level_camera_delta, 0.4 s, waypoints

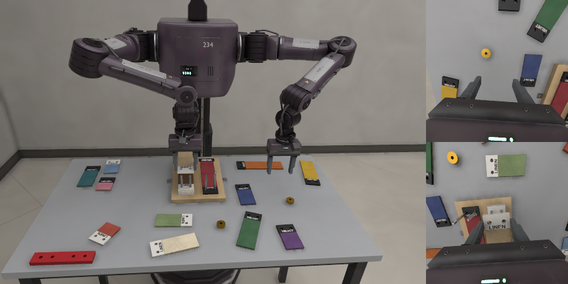R -81 583 911, 0 100 0, -100 0 -8, 57. L 263 602 931, 0 100 -1, -100 0 -8, 70. Base. Camera 1553, 1 47 88, 100 -3 0

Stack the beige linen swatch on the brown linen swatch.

R500507501500500500490 L500500500 B500500500
